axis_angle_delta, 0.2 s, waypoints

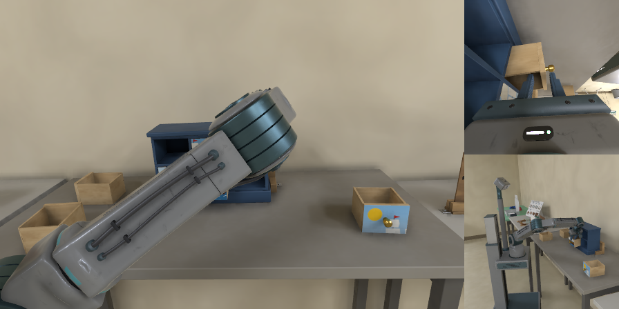R 586 -46 119, -13 56 -82, -95 -29 -5, 32. Base. Camera -103 -377 416, 88 36 -30, 36 -93 -5

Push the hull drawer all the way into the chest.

position: -0.2 -1.0 1.8; rotation: -0.35 0.15 -0.92 5.4
base: 0.0 0.0 0.0
